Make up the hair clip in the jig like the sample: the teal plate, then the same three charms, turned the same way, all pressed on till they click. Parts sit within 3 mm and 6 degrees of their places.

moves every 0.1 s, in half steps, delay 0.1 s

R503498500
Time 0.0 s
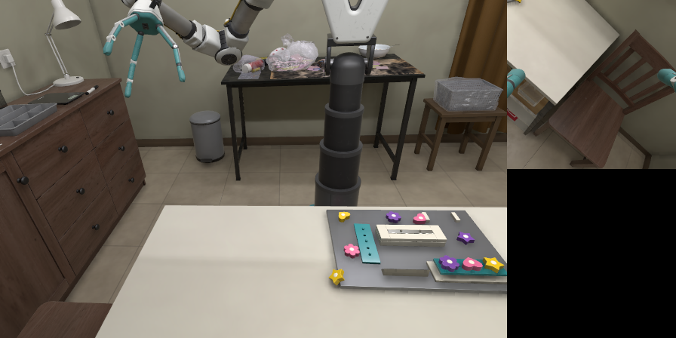C532 R429543435498566425401486491175t500404700i583548700m417548700e474549546

R504502493t500506500i495497500m505497500
R506506479498500499500t500512500i490494500m510494500
R510514462495500496500t500512500i490494500m510494500
R514520445491502495500t500511500i491495500m509495500
R523528428489502494500t500511500i490495500m510495500
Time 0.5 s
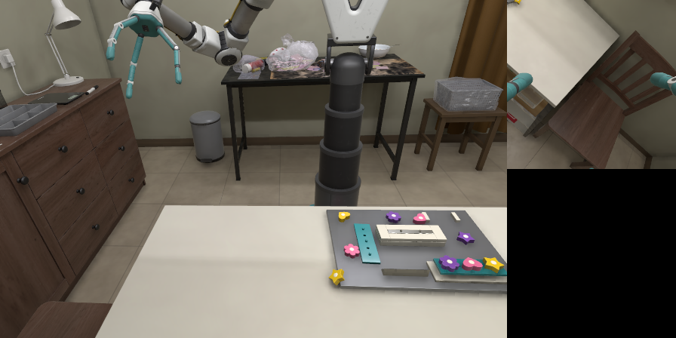C532 R430545431499565424401487491154t500417700i573542700m427542700e474551544

R529534415489502494500t500511500i490495500m510495500
R536536408491502492500t500511500i491495500m509495500
R540538406492502491500t500511500i491494500m509494500e506536448
R548538407494502492500t500511500i491494500m509494500e509536445
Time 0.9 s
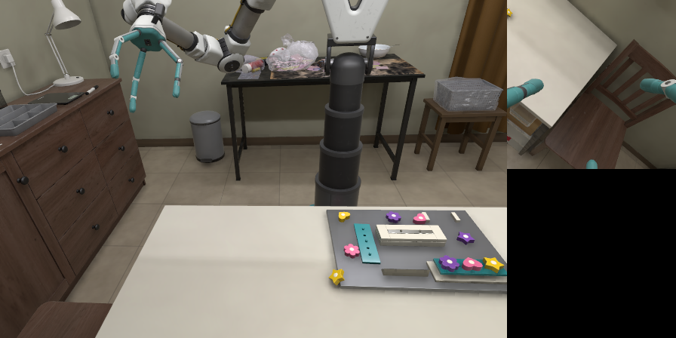C532 R435551417500560420401491493127t500431700i561535700m439535700e475556536

R552538408494502492500t500511500i490494500m510494500
R557536412496502492500t500511500i490494500m510494500
R560534415499502492500t500511500i490494500m510494500
R563534420501500493500t500511500i490494500m510494500
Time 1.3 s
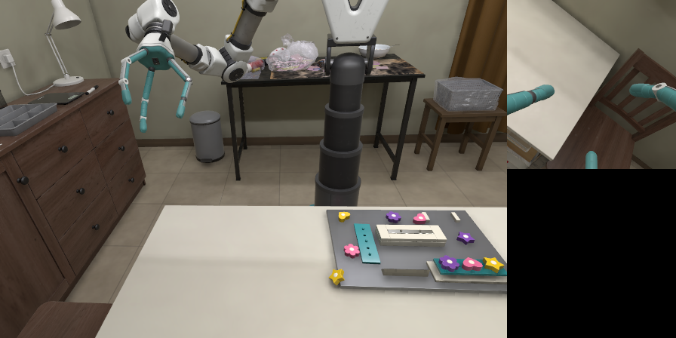C532 R443557400502558418400496494098t500446700i548528700m452528700e476562527

R567534421502500491500t500512500i490494500m510494500e510524444
R571534423504502493500t500512500i490494500m510494500e514526442
R575532427505502491500t500505500i490494500m510494500e517526439
R578532430506502492500t500513498i483490497m517490497e515524440
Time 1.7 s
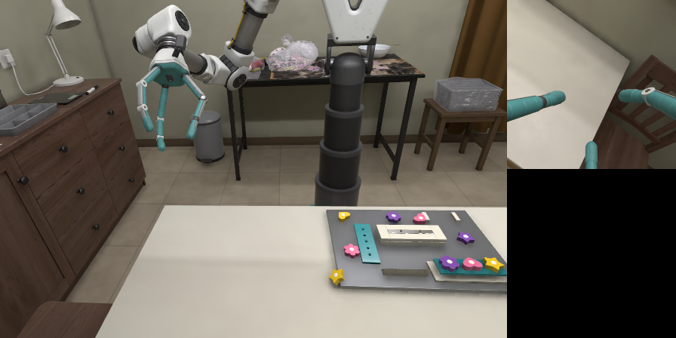C532 R455564386505559419400501495068t500461700i536520700m464520700e478566517

R580532434506500492500t500503500i498499500m502499500e518522440
R585532438508502494500t500508498i491495498m509495498e523522441
R587532442508502494500t500497501i505503501m495503501e527522442
R591532446508502494500e531520443
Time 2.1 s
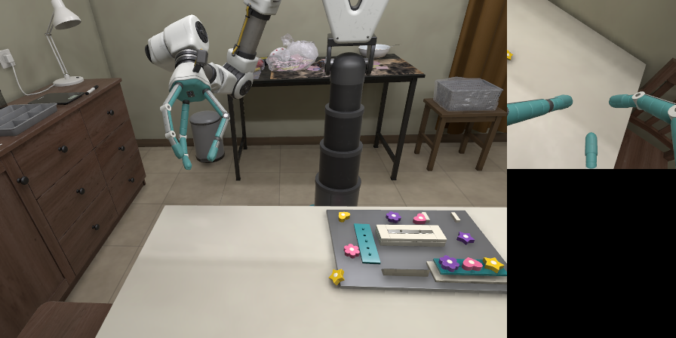C532 R471571374507562422400506497047t500468698i525514698m475514698e482570506

R592532448511502493500e534518443
R593530452514502493500e535516435
R596528455518502494500e534514430
R598528459521502497500e535512423
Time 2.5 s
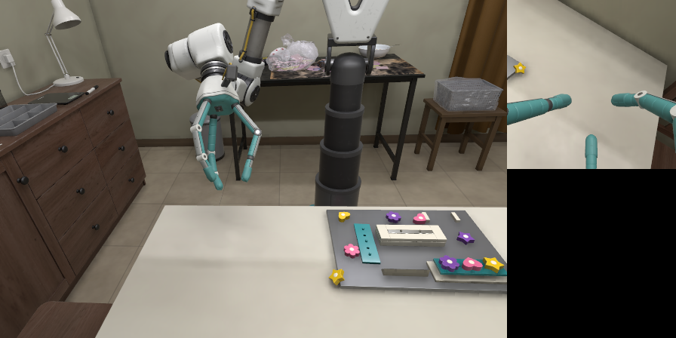C532 R485577366508567426401510498057t500465700i530517699m470517699e489573495

R600528463525502497500e534506414
R603526466530502498500e528500406
R603526468535502498500e496486398
R604526471537502499500e466470390
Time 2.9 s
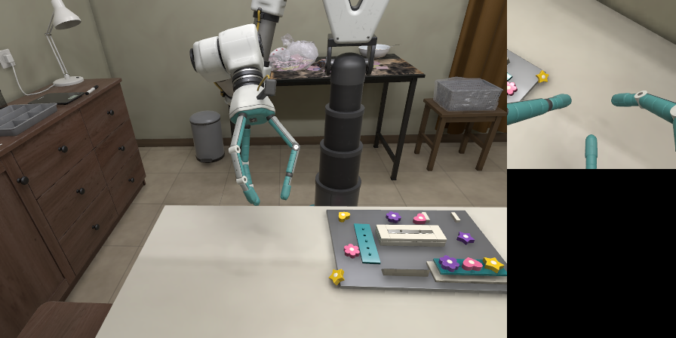C532 R502583360509578437401512501057t500465700i530517699m470517699e494574479

R603526476541504500500e451458380
R605528480544504503500e459448370
R606528484546504504500e474438362
R607528487549504504500e493432360
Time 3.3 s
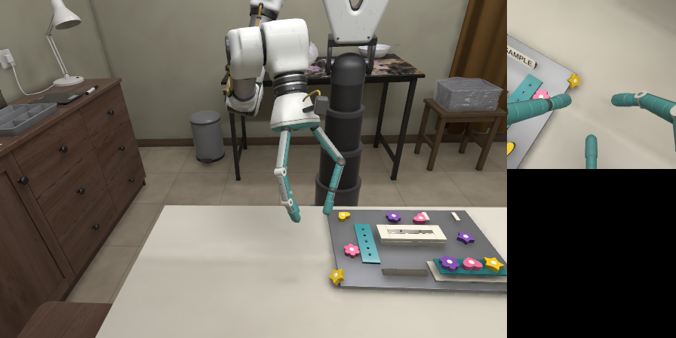C532 R520589356507591458401510506057t500465700i530517699m470517699e487566457

R606528491552504506500e512426360
R598524495549504507500e527428375
R585522497542504506500e535436397
R564516501532504505500e532452426
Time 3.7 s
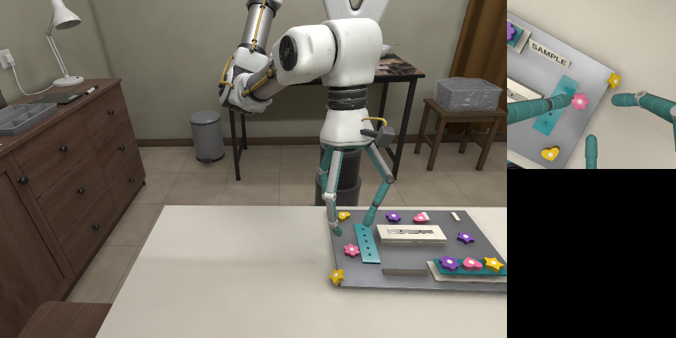C532 R539595356502599490401503512057t500465700i530517699m470517699e491553434

R544510503522502502500e525466451
R526504503512502502500e513480472
R512500502506500499500
hold
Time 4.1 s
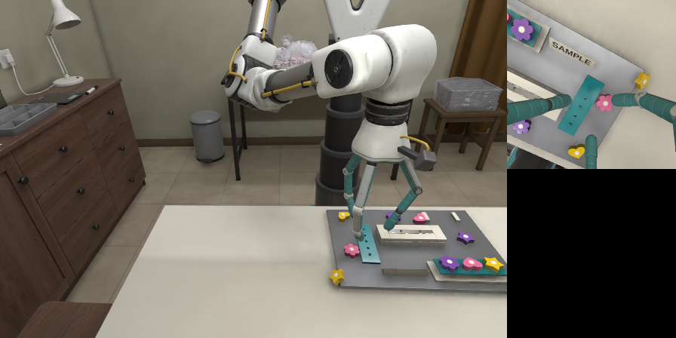C532 R545597357500600500401500513057t500465700i530517699m470517699e494549428

hold
hold
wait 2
R504498501
R506496502
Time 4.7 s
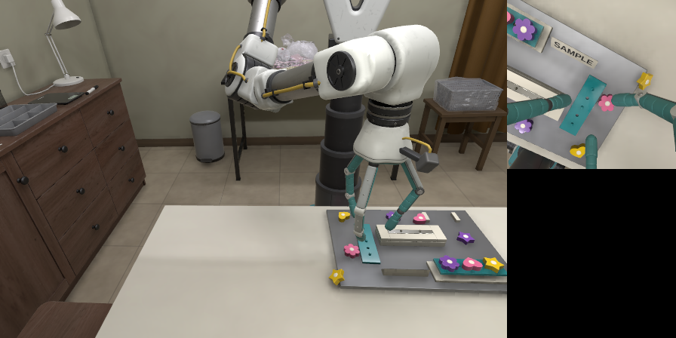C532 R545597357500600500401500513057t500465700i530517699m470517699e494549428

hold
hold
R502498501
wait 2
R501500498
R500504497e494492495
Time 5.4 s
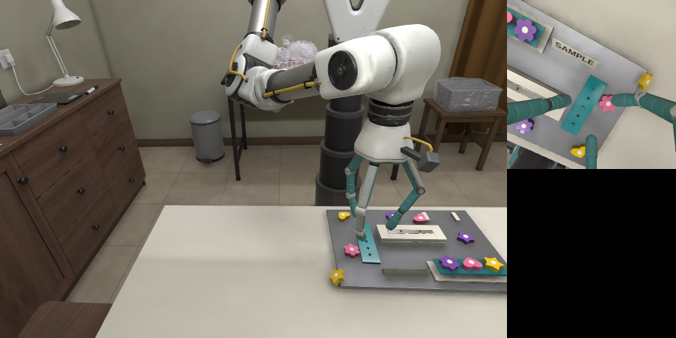C532 R545597357500600500401500513057t500465700i530517699m470517699e494549427

R499518494e487490494
R498538496e480490496
R497546497e480492499
R498540499e483492499
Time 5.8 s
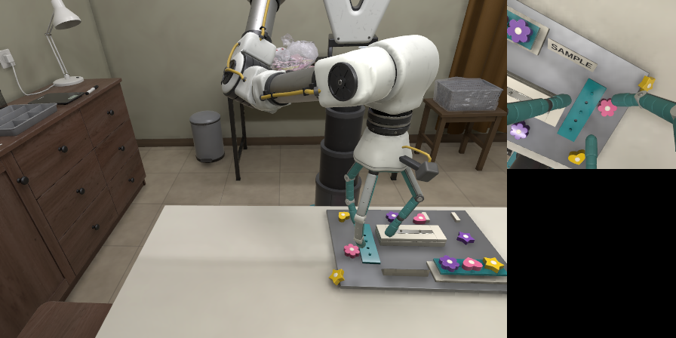C532 R545602356500600500401500513057t500465700i530517699m470517699e492547427

R500524500e490494500
R503512503e494496501
hold
hold
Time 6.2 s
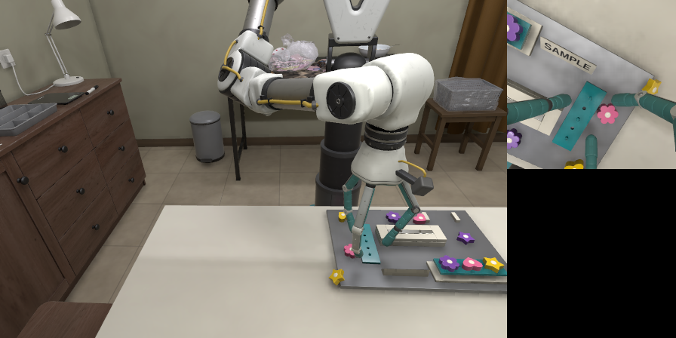C532 R544606356500600500401500513057t500465700i530517699m470517699e491546427

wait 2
R502504501
R502510501e493494496
R502518501e491492495
R502522501499500502500e489492494
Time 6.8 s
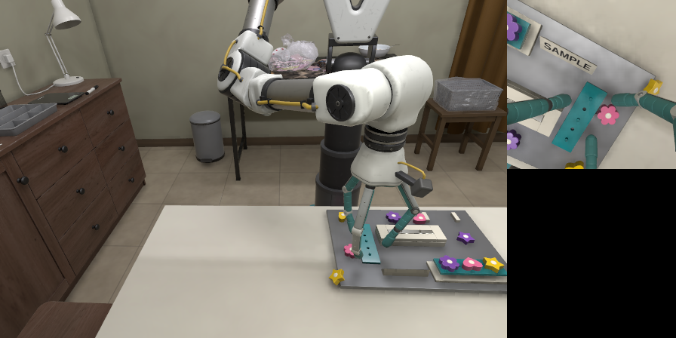C532 R544607356500600500401500513057t500465700i530517699m470517699e490546427

R502520501e491492495
R502512501e491492495
Re494492495
R503502503
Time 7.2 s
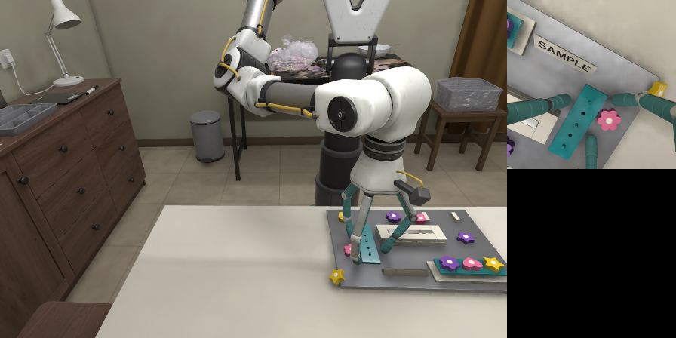C532 R544610356500600500401500513057t500465700i530517699m470517699e488545426

hold
Rt500503500i498499500m502499500
Rt500509500i493496500m507496500
Rt500512500i490495500m510495500
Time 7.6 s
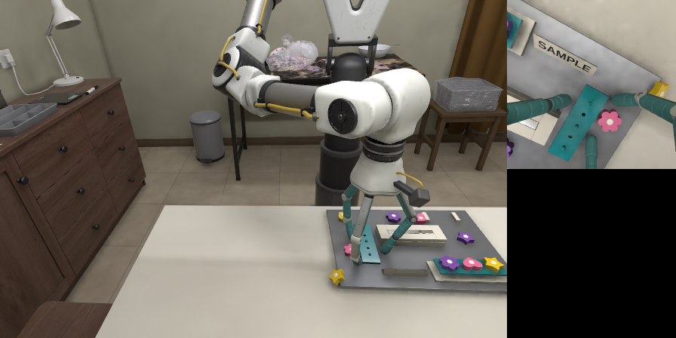C532 R544611356500600500401500513051t500469700i528516699m472516699e488545426

Rt500511500i490495500m510495500
Rt500502499i499500500m501500500
R502498501t500505498i496497498m504497498
Rt500507497i494495497m506495497
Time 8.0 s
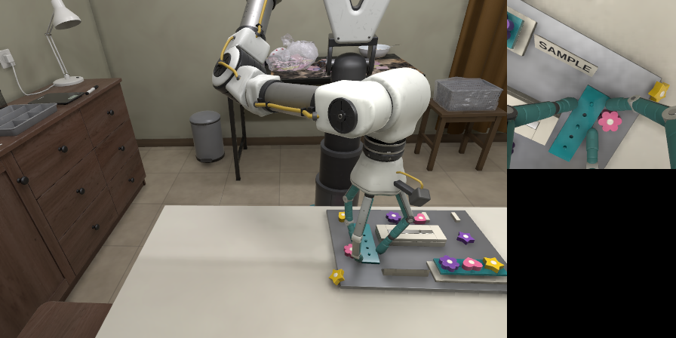C532 R544611356500600500401500513038t500474699i521514699m479514699e488544426

Rt500508498i493494498m507494498
hold
Rt500506499i495495499m505495499
Rt500506499i495495499m505495499
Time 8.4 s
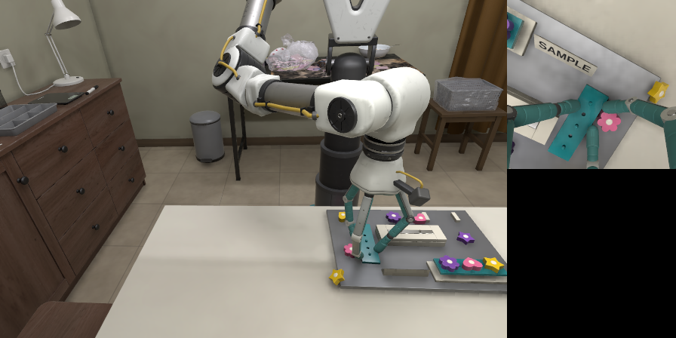C532 R544610356500600500401500513029t500478698i516512698m484512698e488544426

Rt500508498i495494498m505495498
hold
R502498501
R502494501e491488492
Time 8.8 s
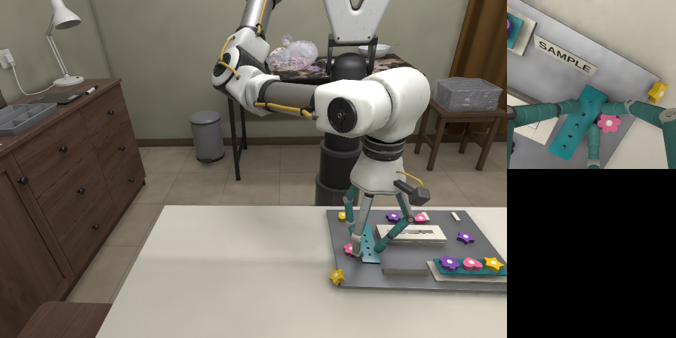C532 R544610356500600500401500513027t500478698i515512698m486512697e488544426

R502480501e483476486
R503464503500502500500e483472483
R507448504500512500500e484470482
R512442507500524500500e488470480
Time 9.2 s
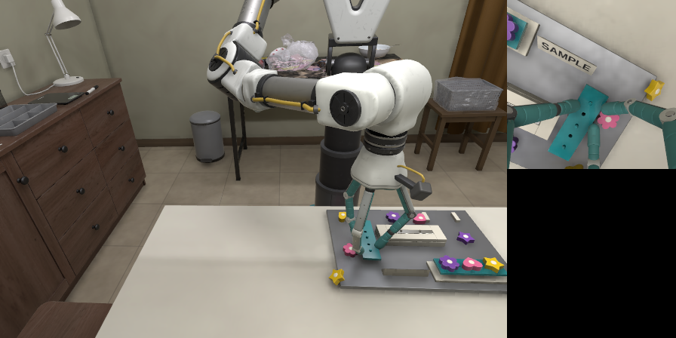C532 R545606356500600500401500515027t500478698i515512698m486512697e486540423

R522452511500544500500e497480485
R529468516500564500500e501484486
R536484519500576500500e509494492
R536490519500580500500e508492491
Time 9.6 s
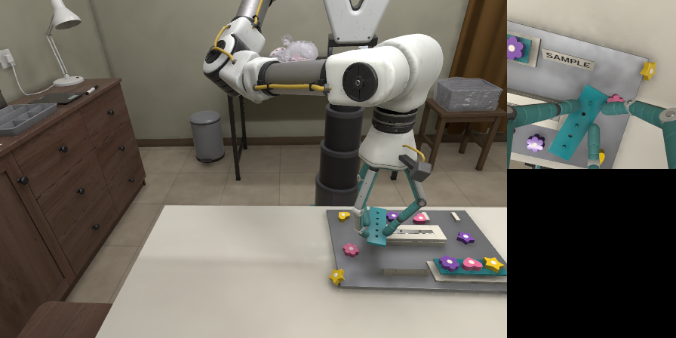C532 R549599358500600500411500546027t500478698i515512698m486512697e485537421

R536494519500580500500e514500496
R536496519500582500500e512500495
R536500519501582498500e514502496
R536502519500582500500e515506497
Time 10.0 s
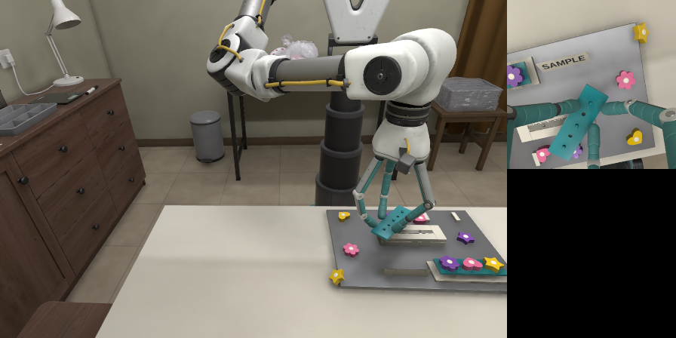C532 R555599361500600500443500582027t500478698i515512698m486512697e488537420

R536504519500582500500e514502496
R535508521500580500500e517508498
R532510518500570500500
R526512516500558500500e513510503
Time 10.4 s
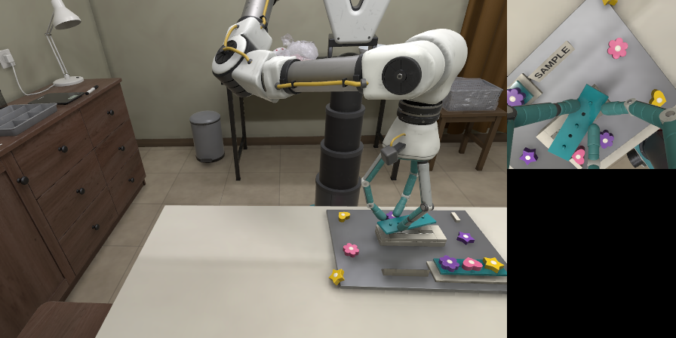C532 R560601364500600500487500599027t500478698i515512698m486512697e491539420

R520512511500542500500e508502499
R513512506500528500500e503496497
R507510504e500496497
hold
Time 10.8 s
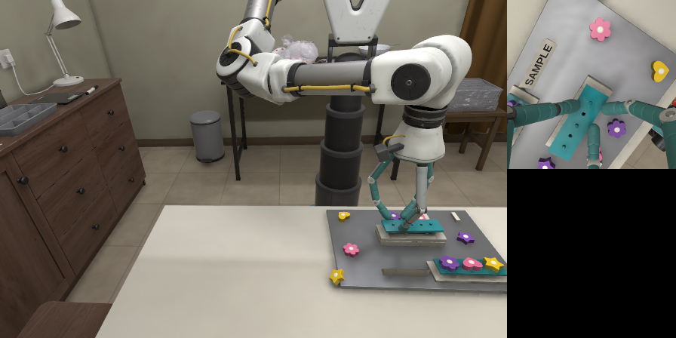C532 R563603366500600500508500600027t500478698i515512698m486512697e492539419

hold
hold
R503500503500502500500
R503502503
R503504503
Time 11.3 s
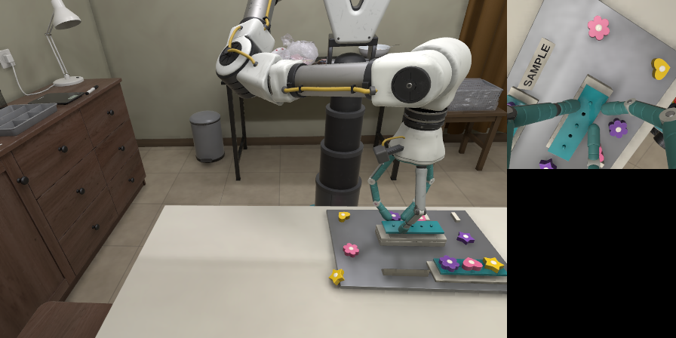C532 R563603366500600500509500600027t500478698i515512698m486512697e492539420

R502506501
R502508501
R502508501
hold
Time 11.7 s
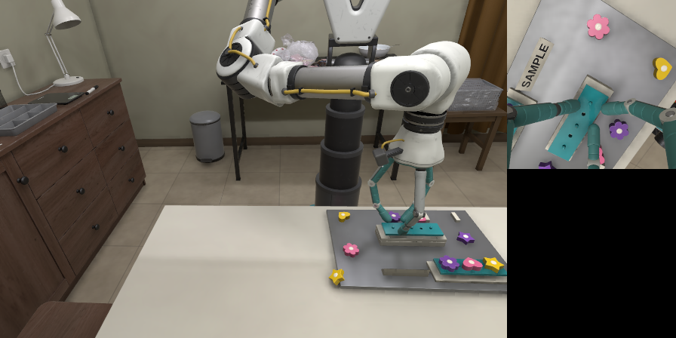C532 R563605366500600500509500600026t500478698i514512697m486512697e492539420

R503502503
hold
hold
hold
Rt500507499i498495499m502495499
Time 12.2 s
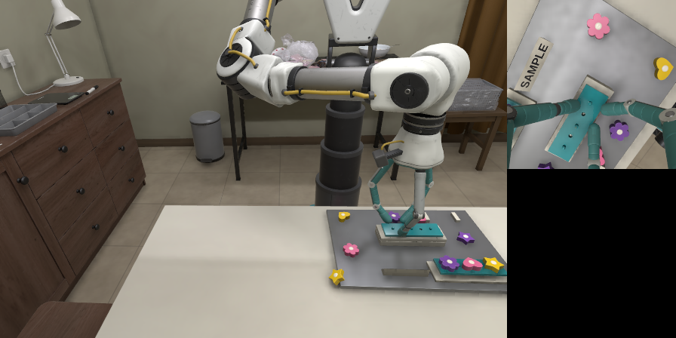C532 R563605366500600500509500600026t500478698i514511697m486512697e492539420

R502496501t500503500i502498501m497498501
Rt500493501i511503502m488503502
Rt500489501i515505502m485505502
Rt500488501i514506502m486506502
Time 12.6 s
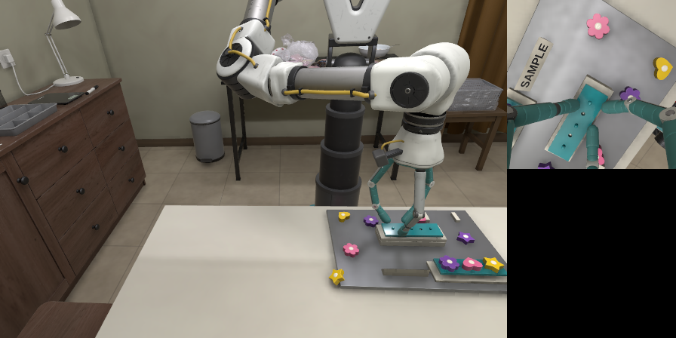C532 R563605366500600500509500600042t500472699i523513699m477514699e492539420

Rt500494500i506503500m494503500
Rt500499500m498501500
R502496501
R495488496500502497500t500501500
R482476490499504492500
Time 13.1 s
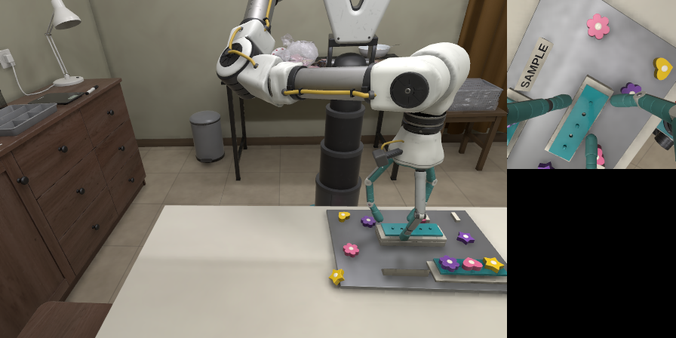C532 R563605366500600500509500600054t500466700i529516699m471517699e492539420

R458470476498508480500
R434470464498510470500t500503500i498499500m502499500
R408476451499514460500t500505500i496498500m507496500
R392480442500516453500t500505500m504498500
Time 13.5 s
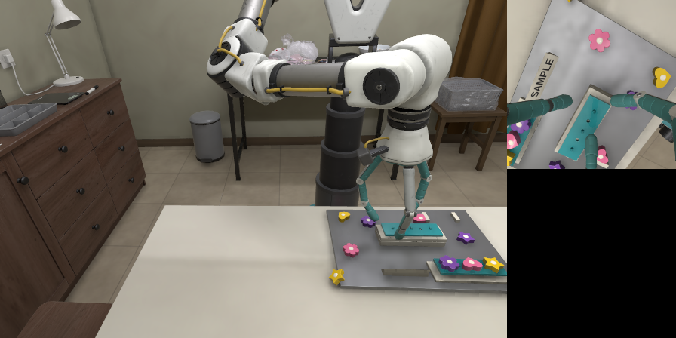C532 R556600361513599500513499599052t500468700i528516699m472516699e481539425

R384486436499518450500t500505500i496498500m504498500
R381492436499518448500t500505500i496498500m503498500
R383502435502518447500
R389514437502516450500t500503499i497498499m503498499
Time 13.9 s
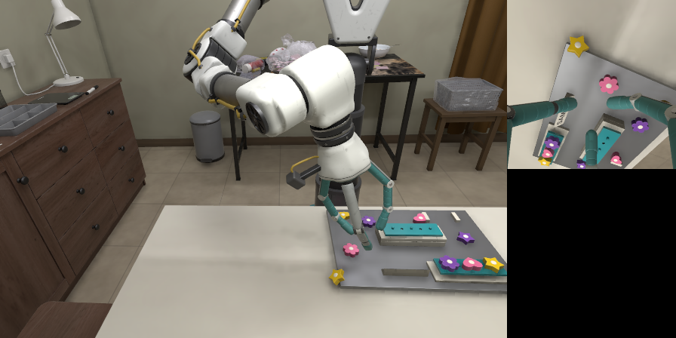C532 R537598350542591497522493597039t500475699i523513699m477513699e469540433

R417532453502512463500t500507498i492495498m509495498
R455548473501508477500t500501500i499500500m501500500
R485548490t500503500i496498500m504498500
R498536499t500496502i504502502m496503502
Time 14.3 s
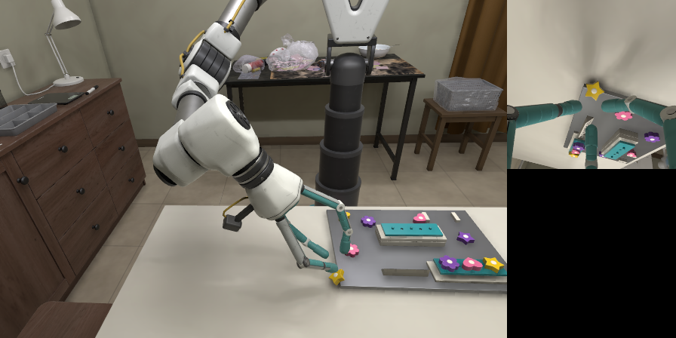C532 R525603342560580496526485595029t500479699i518511698m482510698e470542434

R500518500t500497501m497502501
R502508501
Ri501501500
hold
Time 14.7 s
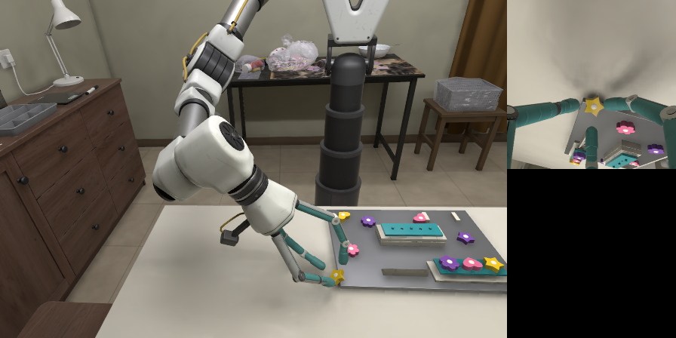C532 R524607341560580495527486595036t500476700i521512700m479512700e471542434

hold
R506498502499500502500
R509502502497500503500
R512506502
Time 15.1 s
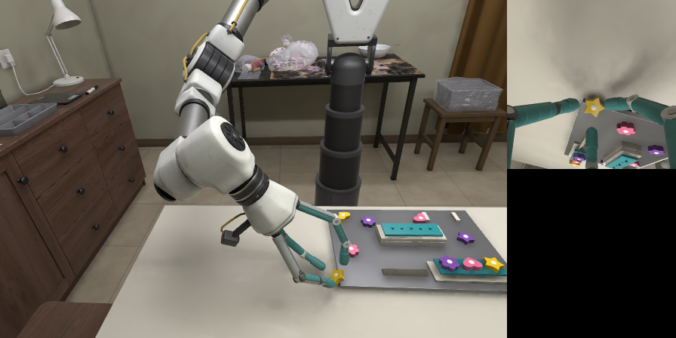C532 R525607341560580494527486595036t500476700i521512700m479512700e471543434

R512508502
R513510500499498502500
R513512500
R512510502
